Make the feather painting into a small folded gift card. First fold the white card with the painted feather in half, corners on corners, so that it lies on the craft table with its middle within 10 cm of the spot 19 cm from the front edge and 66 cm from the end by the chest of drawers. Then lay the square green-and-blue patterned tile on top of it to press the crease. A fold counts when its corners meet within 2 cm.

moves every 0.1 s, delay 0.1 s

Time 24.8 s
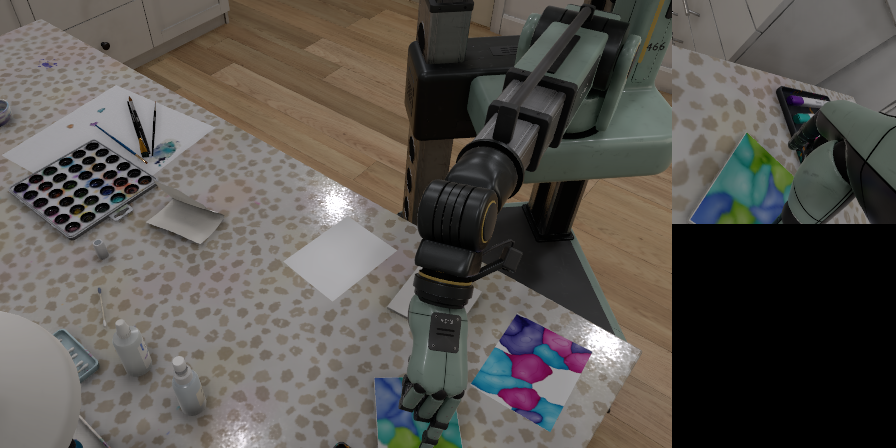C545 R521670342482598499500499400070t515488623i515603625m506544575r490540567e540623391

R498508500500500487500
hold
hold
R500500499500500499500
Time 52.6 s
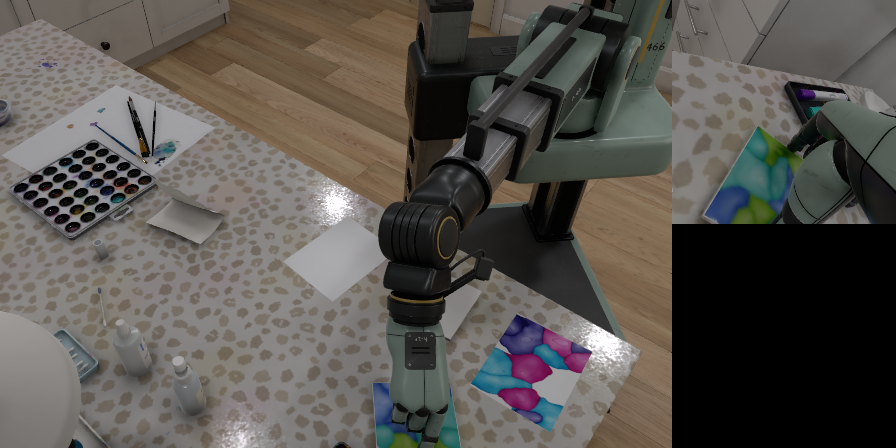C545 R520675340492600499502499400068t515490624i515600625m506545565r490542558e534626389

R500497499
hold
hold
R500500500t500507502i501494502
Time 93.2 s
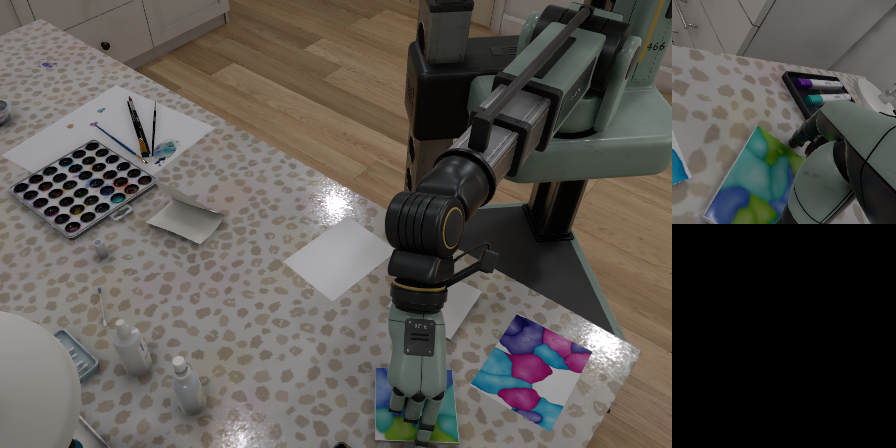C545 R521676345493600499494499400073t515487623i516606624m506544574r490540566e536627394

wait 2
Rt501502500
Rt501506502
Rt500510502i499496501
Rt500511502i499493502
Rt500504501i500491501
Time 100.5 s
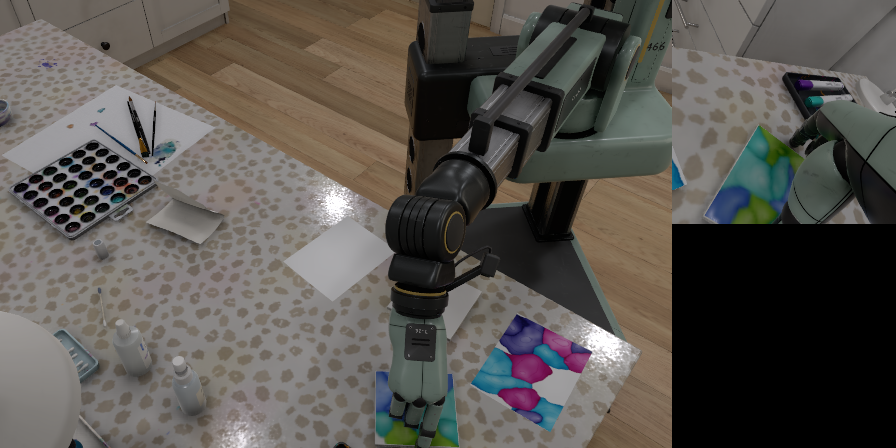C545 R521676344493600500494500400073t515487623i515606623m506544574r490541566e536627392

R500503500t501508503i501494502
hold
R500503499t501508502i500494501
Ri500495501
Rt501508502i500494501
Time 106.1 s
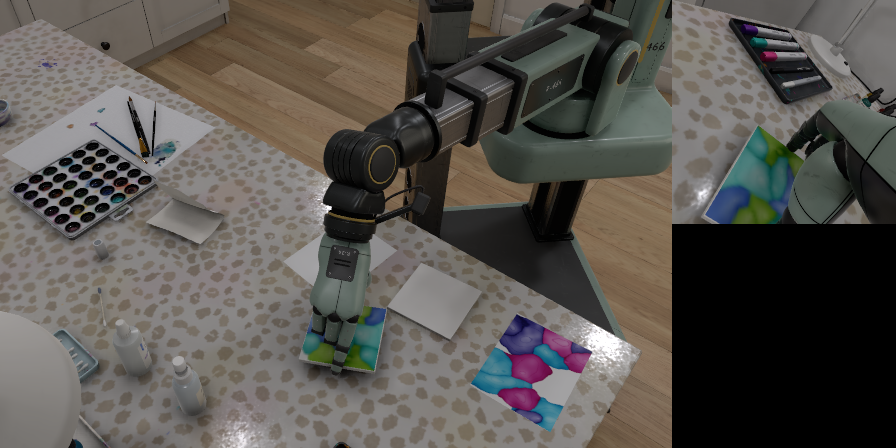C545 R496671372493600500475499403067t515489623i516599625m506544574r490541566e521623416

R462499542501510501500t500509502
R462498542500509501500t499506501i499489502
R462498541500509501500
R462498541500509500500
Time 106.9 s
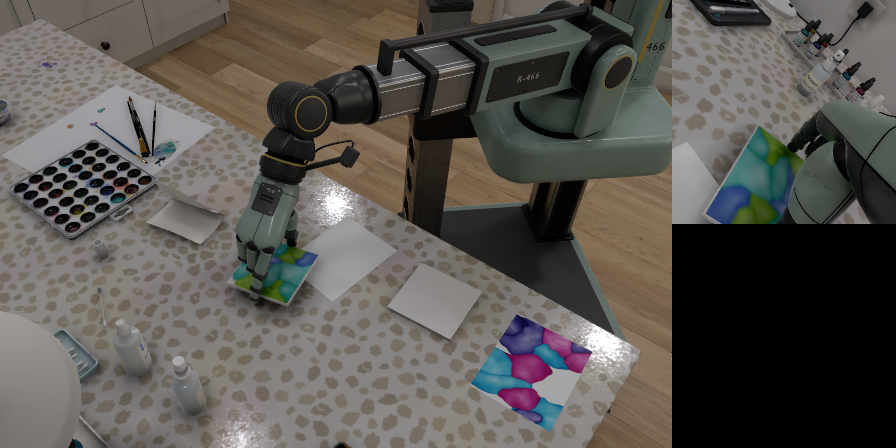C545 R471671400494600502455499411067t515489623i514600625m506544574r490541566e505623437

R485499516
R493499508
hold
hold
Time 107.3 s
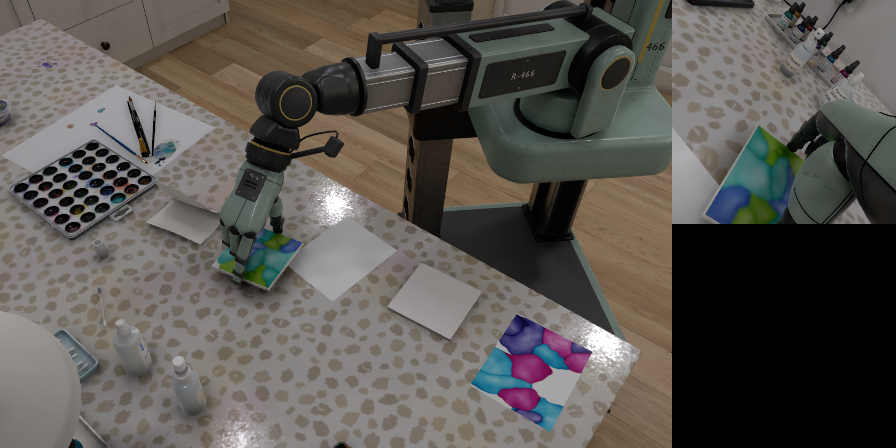C545 R467671405493600503453499412067t515489623i515599625m506544574r490541566e503623440

Rt499509502
Rt499506501
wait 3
R500498499
Rt500509502
Rt499506501
hold
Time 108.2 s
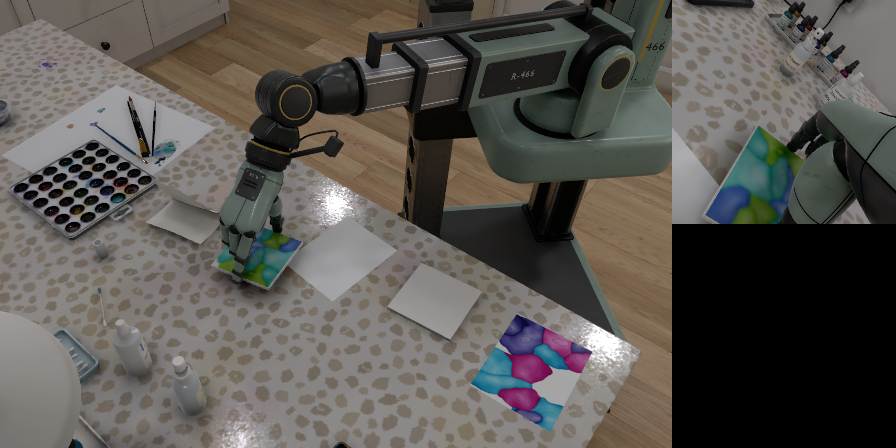C545 R467670405493600503453499412068t515489623i515599625m506544574r490541566e503622440

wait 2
R499496501
R497492503
R492484508t500506501
R488477512
R485471516500501499500
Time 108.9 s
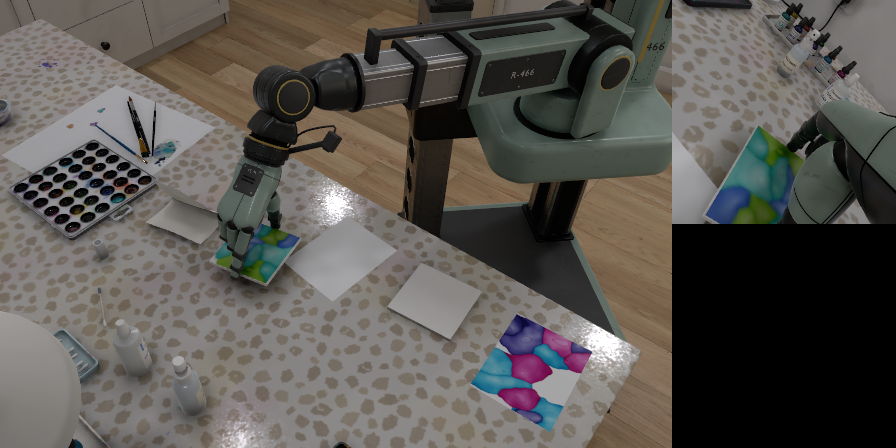C545 R465667406493600503453499412068t515489623i515599625m506544574r490541566e501619441

R483468518
R480470521t500508502
R476475525500500500500t499506501
R471483530
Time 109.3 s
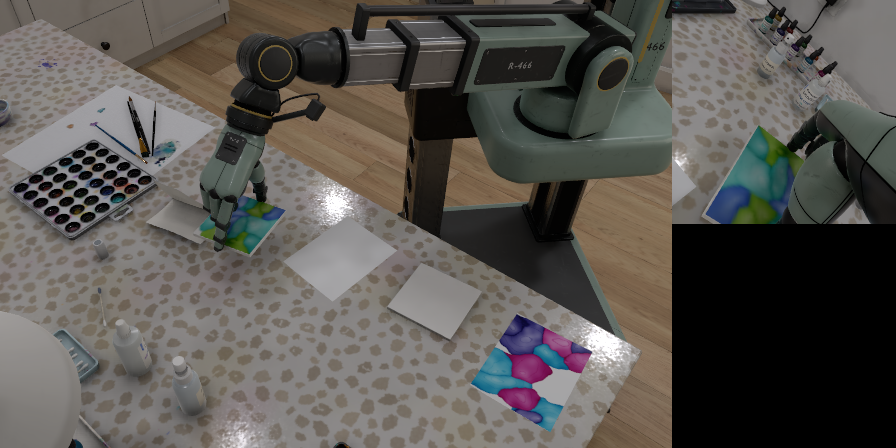C545 R458656414494600502452499412068t515489623i515599625m506544574r490541566e495611447

R468490535t499506501
R465496539t500509502
R465499539t500506501
R467503535
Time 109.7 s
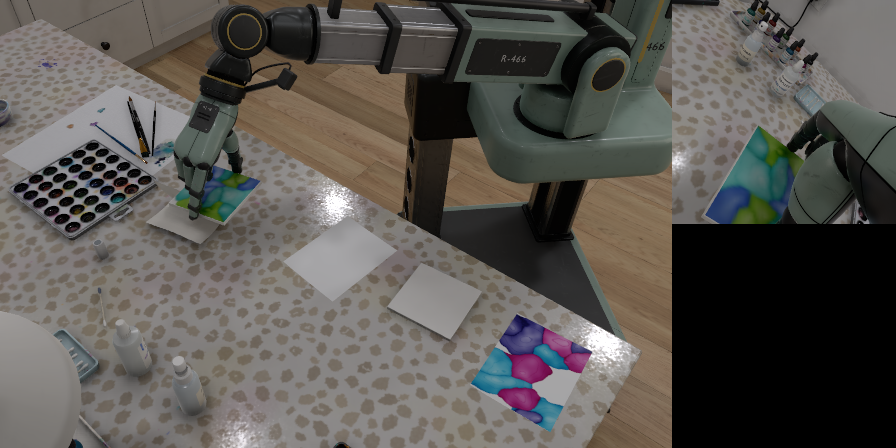C545 R449654425494600502452499412068t515489623i515599625m506544574r490541566e484609457

R471507529t499506501
R478513518t500509502
R485519507t499506501
R490523496
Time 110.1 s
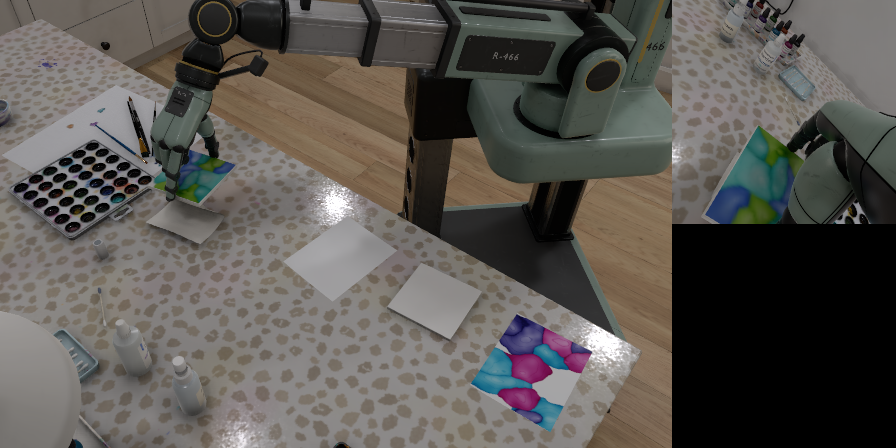C545 R439658434494600502452499412068t515489623i515599625m506544574r490541566e476612463

R492524490
R493523487
R494522487t500509502
R496519490t499506501
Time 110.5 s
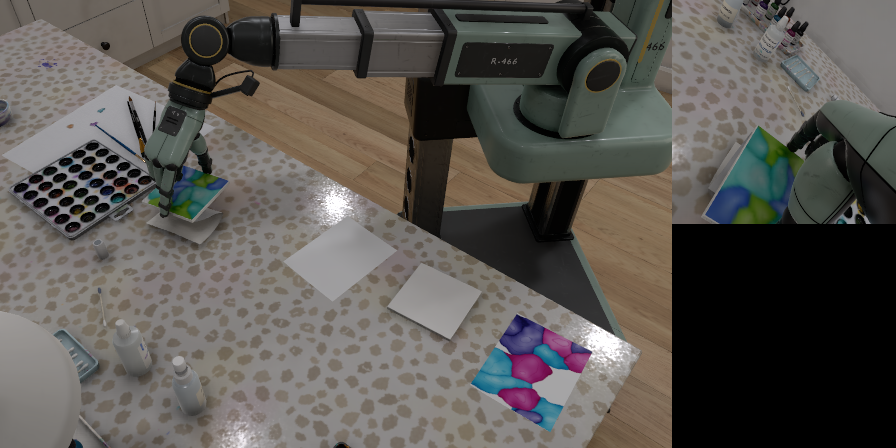C545 R436666432494600503452499412068t515489623i515599625m506544574r490541566e473619460

R498517493
R499514496
R500511498t500509502i501489502
R500508499t499506501
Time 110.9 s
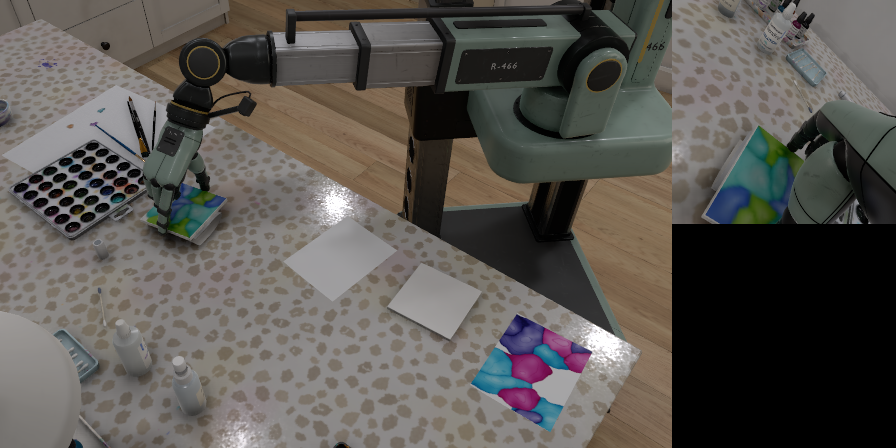C545 R435672430494600503452499412068t515489623i515599625m506544574r490541566e473624459

R501505500
Ri500489502
Rt500509502
Rt499506501
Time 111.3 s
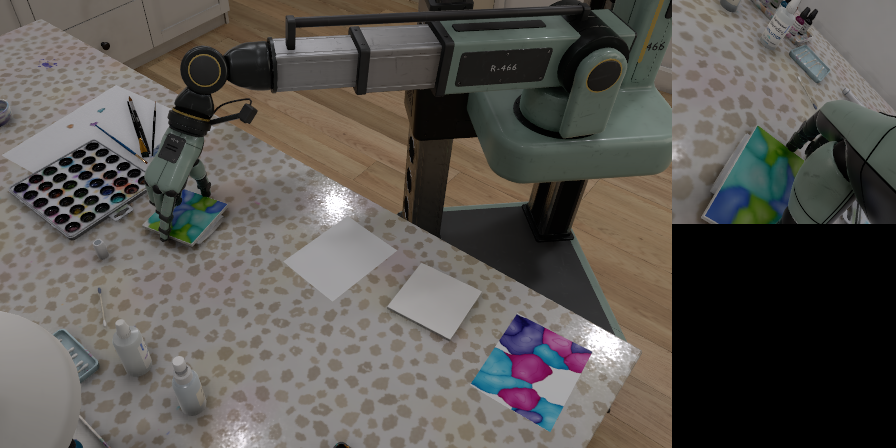C545 R435674430494600502452499412068t515489623i516599625m506544574r490541566e473625459

R500499499
Ri499489502
Rt500508502
Rt500506501
hold
R501500499t500506501
R501501499
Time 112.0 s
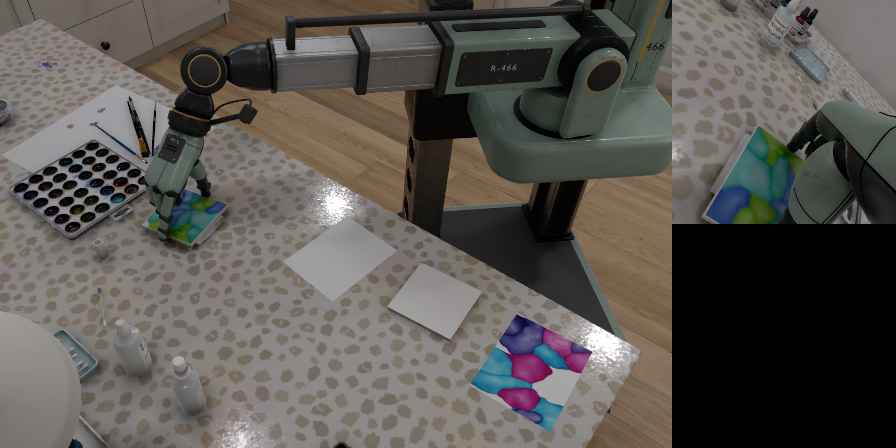C545 R435674430494600503452499412068t515489623i515599625m506544574r490541566e473625459

R501503499
R500503500
R500503500
Ri501489502
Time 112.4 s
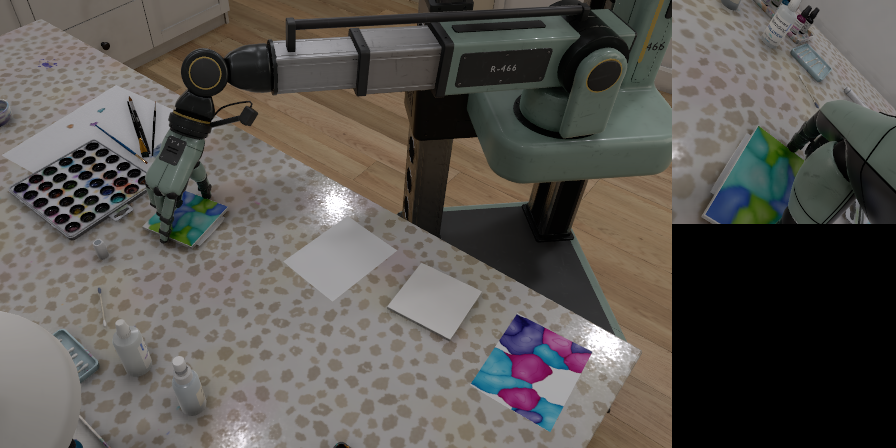C545 R435675430494600503452499412068t515489623i515599625m506544574r490541566e473626459

hold
hold
hold
Rt499508502i500487503
Rt500505501i500490502
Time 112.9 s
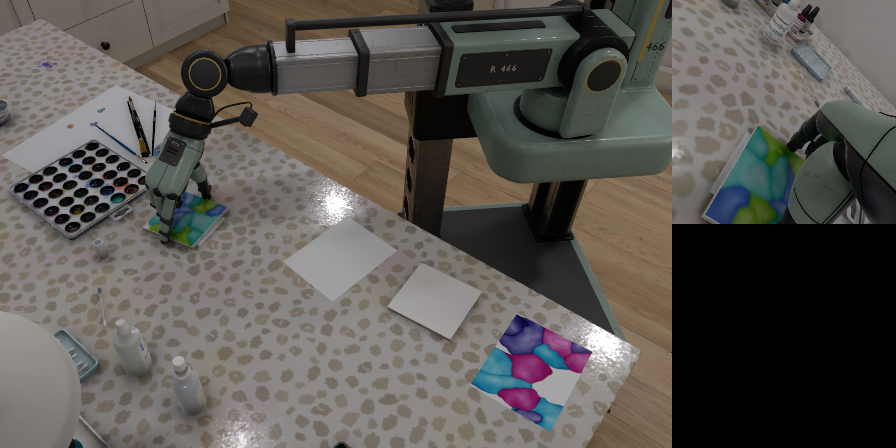C545 R435675430494600503452499412068t515489623i515599626m506544574r490541566e473626459

Rt500503500i500492501
Ri500494501
Ri500496501
R501500499t500505501i500498500
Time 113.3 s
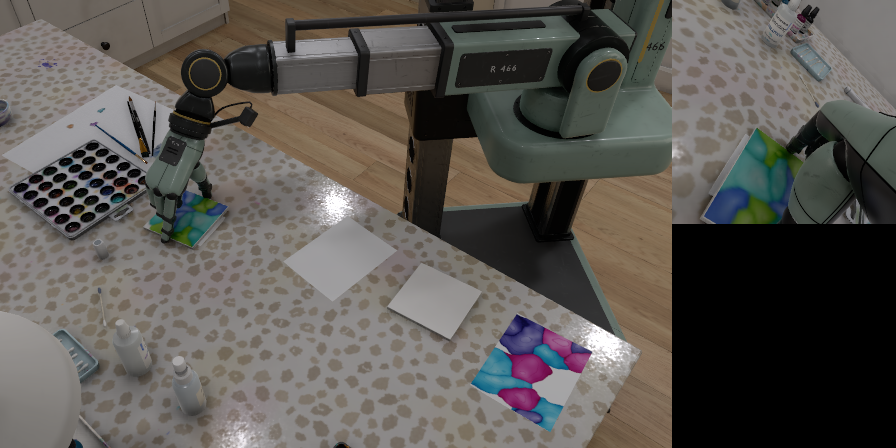C545 R435675430494600502452499412068t515488622i515598626m506544574r490541566e473626459

Ri500499500
Ri500500499
Ri500502499
Ri500503499
Ri500503499
Ri500503499
Ri500503499
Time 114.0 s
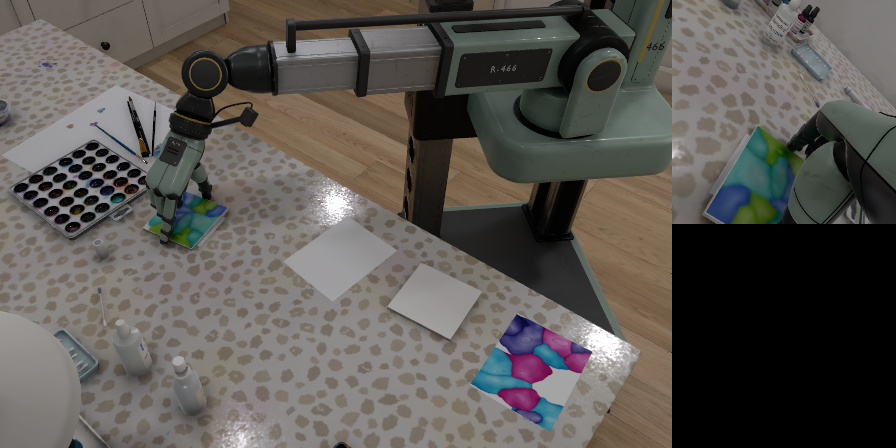C545 R435675430494600503452499412068t515491623i515603625m506544574r490541566e473626459

Ri500503499
Ri500503499
Ri500503499
Ri500503499
hold
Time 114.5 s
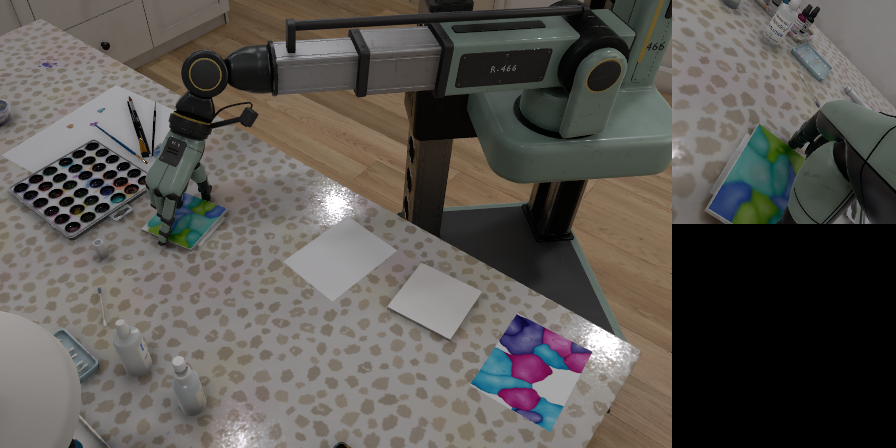C545 R435675429494600503452499412068t515492623i515605624m506544574r490541566e473626459

Ri500501500
Rt500497500i500499500
Rt500496500
Rt500496500
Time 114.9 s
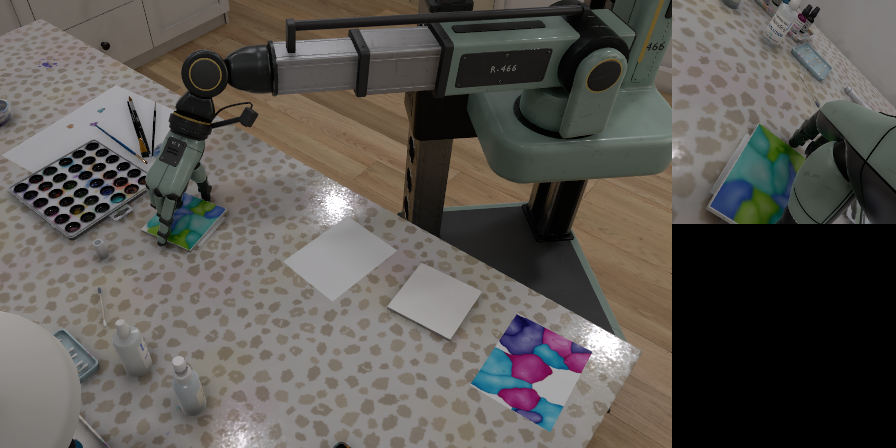C545 R435675429494600503452499412070t515490623i515606623m506544574r490541566e473626459

hold
hold
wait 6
R500497499
R500491499
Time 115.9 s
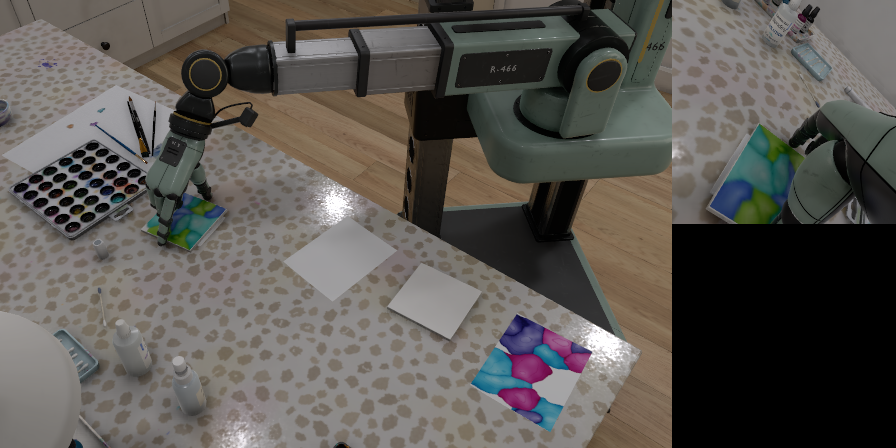C545 R435675429494600503452499412072t515488623i515606623m506544574r490541566e473626459

R501484499
R502475499501500501500
R505468497502500504500
R510464494504500508500
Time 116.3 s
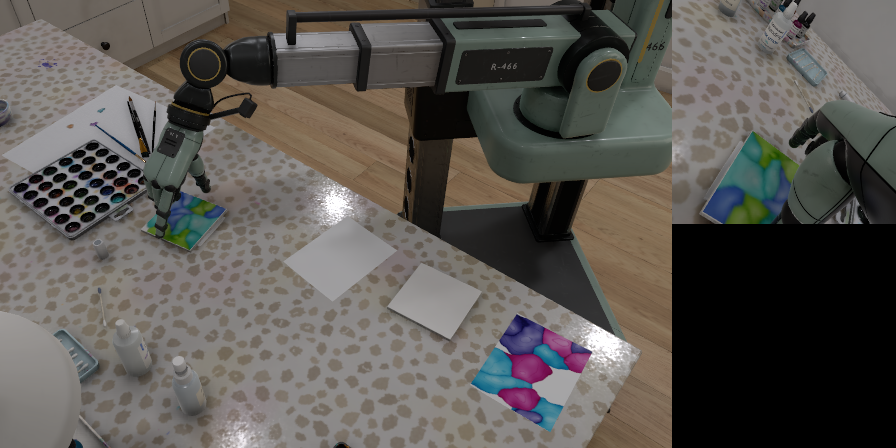C545 R436668429492600503452499412072t515488623i515606623m506544574r490541566e474620458

R516462491506500512500
R521461489508500516500
R524461487510500519500
R525461487510500520500
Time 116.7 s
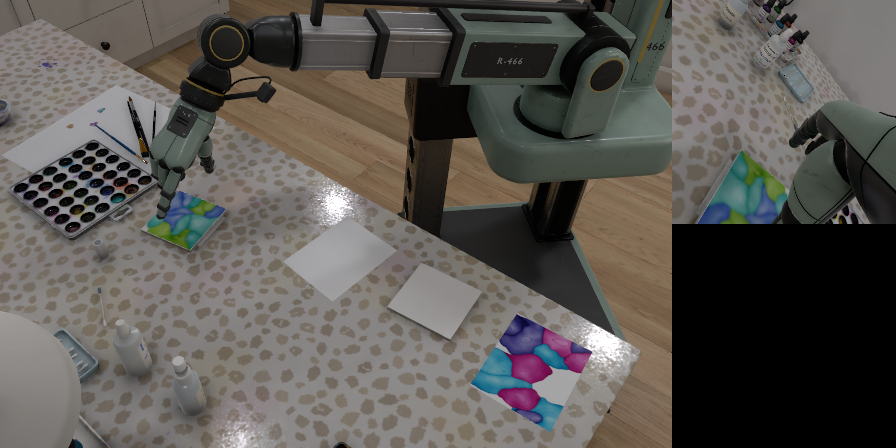C545 R442654426474595513452499412072t515488623i515606623m506544574r490541566e487611453

R525462487510500520500
R524464487510500519500
R523467487510500518500
R518474490508500514500
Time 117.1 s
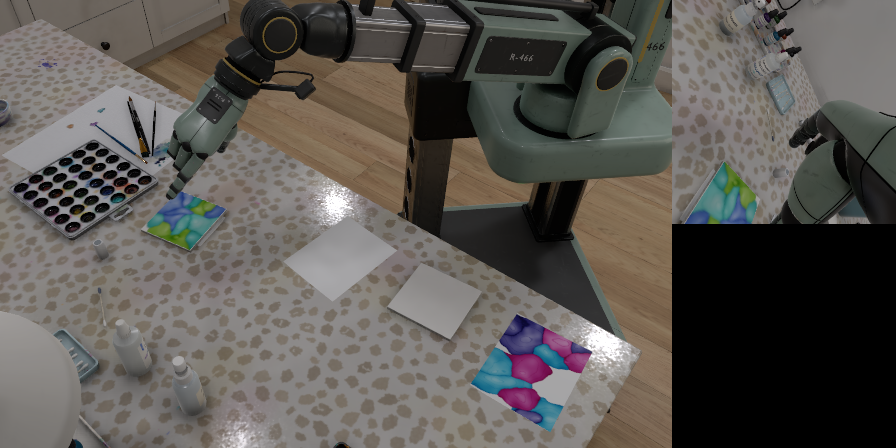C545 R448643423456587523452499412072t515488623i515606623m506544574r490541566e503604446

R513482493505500510500
R506490496503500506500
R503495498
hold
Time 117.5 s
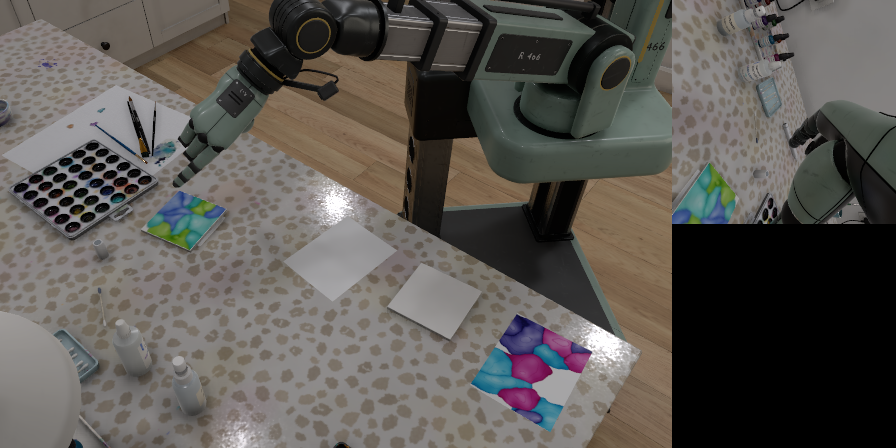C545 R451638421448581527452499412072t515488623i515606623m506544574r490541566e509603443

hold
hold
hold
hold
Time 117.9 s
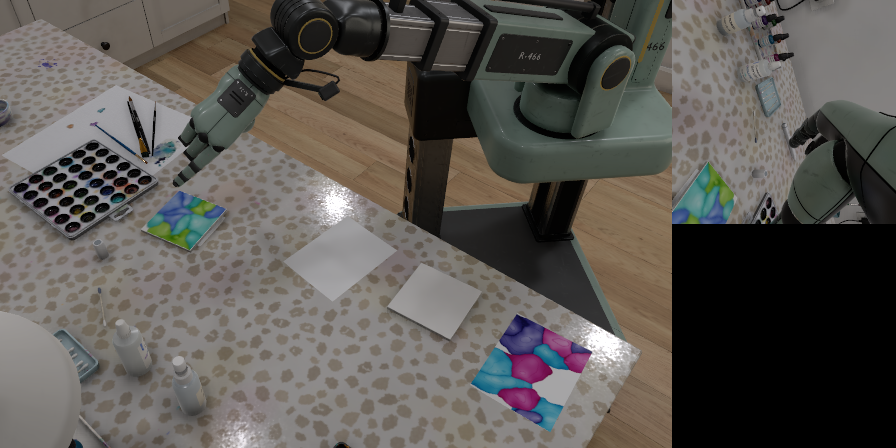C545 R451638421448581527453499412072t515488623i515606623m506544574r490541566e509602443

hold
hold
hold
hold
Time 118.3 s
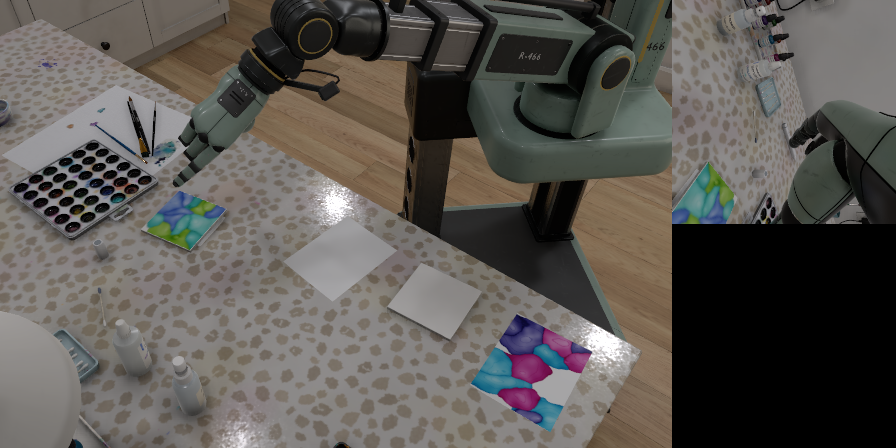C545 R451638421448581527453499412072t515488623i515606623m506544574r490541566e509602443

hold
hold
hold
hold
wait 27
done
